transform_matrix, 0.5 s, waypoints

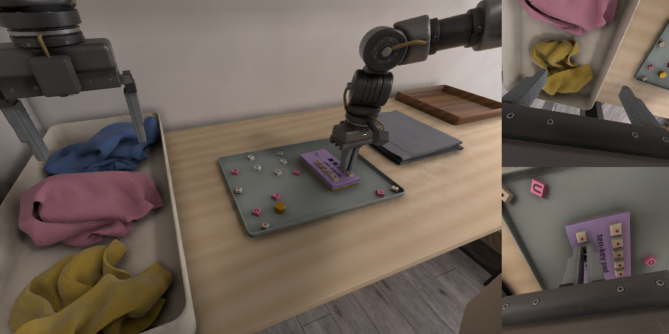R 379 -533 44, 1 0 -100, 38 92 0, 7. L 549 -35 252, 0 0 -100, -36 -93 0, 110. Camera 192 21 423, 56 -58 -59, -71 -70 1
right matrix: -0.924 0.382 0.006 0.379 0.382 0.924 -0.001 -0.533 -0.006 0.001 -1.000 0.044; gripper: 0.007
left matrix: 0.933 -0.361 -0.001 0.549 -0.361 -0.933 0.003 -0.035 -0.002 -0.002 -1.000 0.252; gripper: 0.110

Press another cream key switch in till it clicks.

right matrix: -0.924 0.382 0.004 0.379 0.382 0.924 0.001 -0.533 -0.004 0.002 -1.000 0.031; gripper: 0.008
left matrix: 0.933 -0.361 -0.002 0.550 -0.360 -0.933 0.003 -0.035 -0.003 -0.002 -1.000 0.252
